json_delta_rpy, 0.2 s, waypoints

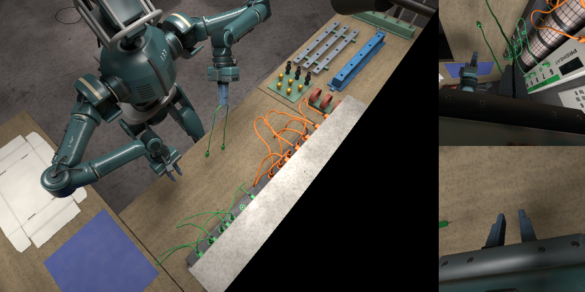R 369 -190 138, 29 0 -96, 0 -100 0, 23. L 395 83 355, 42 -51 -75, 90 17 39, 2. Base. Camera 870 -337 1134, -40 31 -86, 72 68 -9

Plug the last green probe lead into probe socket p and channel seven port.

{"left": {"position": {"x": 0.0, "y": 0.0, "z": 0.1}, "grip": 0.00}, "base": {"forward": 0.1, "left": 0.0, "turn_left": 0.0}}
